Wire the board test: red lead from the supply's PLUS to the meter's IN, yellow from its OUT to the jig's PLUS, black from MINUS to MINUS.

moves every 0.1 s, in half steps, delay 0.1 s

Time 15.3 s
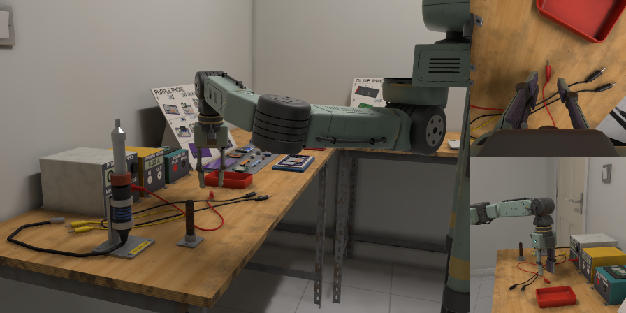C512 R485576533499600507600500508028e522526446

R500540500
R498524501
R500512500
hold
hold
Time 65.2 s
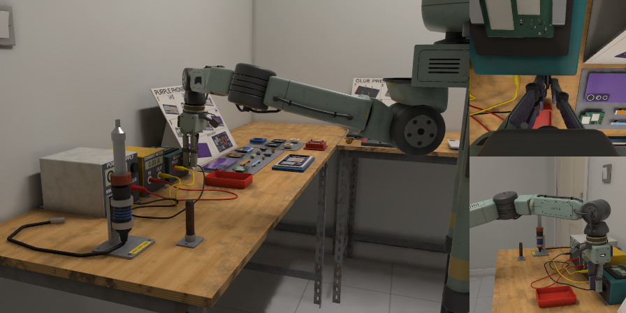C512 R467573586493600503534500594011e510512503

hold
hold
hold
hold
R500498500
R500494500
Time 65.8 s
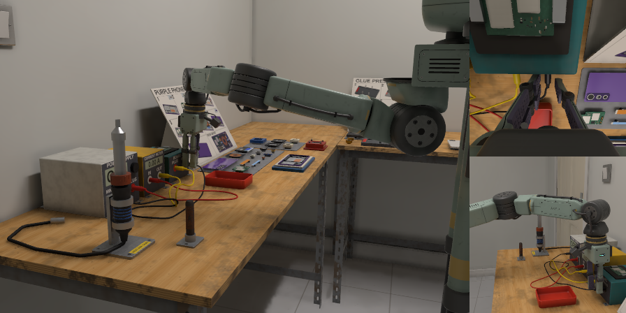C512 R467573586493600503534500594026e511512502

R502486499
R511466495
R525442492e508464486
R546420484e512448474
R564412478
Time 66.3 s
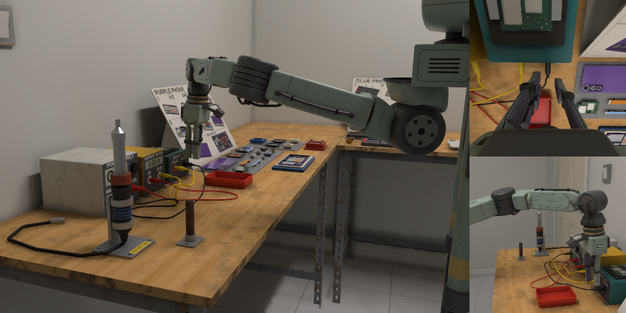C512 R473561584493600503534500594026e512505499

R575420473499500498500e509472457
R578434471
R569458475
R558472479
R538486486
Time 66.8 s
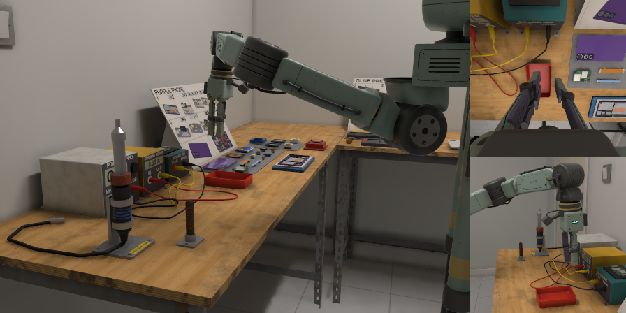C512 R491546577493600503534500594026e515498488

R519494493
hold
hold
R500500500
hold
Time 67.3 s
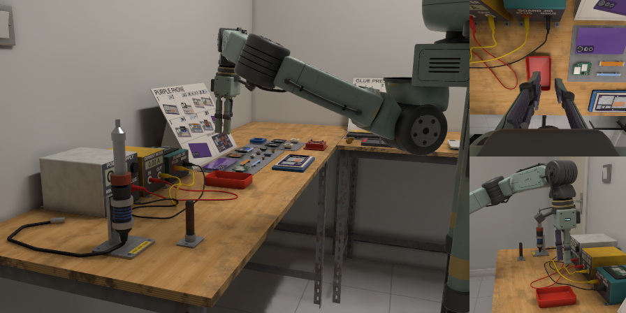C512 R493545576493600502534500594026e515498487

hold
hold
hold
hold
hold
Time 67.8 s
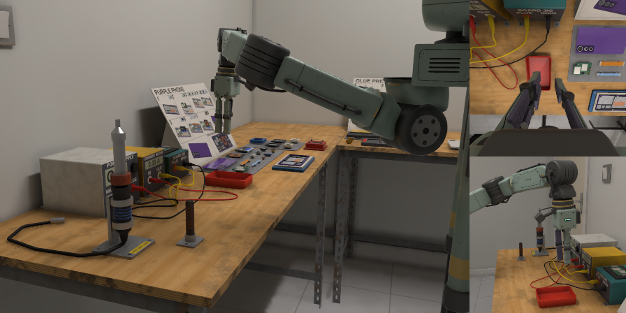C512 R493545576494600502534500594026e515498487

done
